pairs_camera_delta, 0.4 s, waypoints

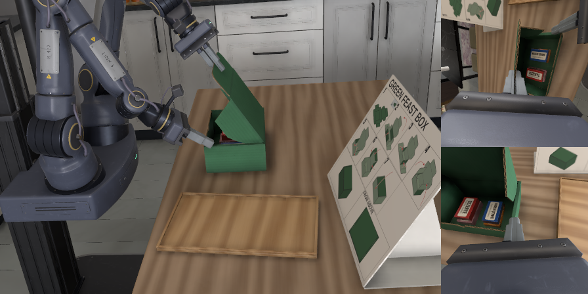R -32 -12 1386, 83 43 34, 14 43 -89, 0. L -4 -211 1419, 62 77 15, -77 55 33, 2. Base. Camera 699, -8 -89 -45

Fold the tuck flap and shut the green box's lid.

R: position x=+0 y=+3 z=+1 rotation rx=-0.2 ry=-0.2 rz=+0.6 grip=+1 | L: position x=-9 y=+13 z=+7 rotation rx=-0.9 ry=+8.3 rz=-16.4 grip=-2 | base forward=+0 left=+0 turn_left=+0.0
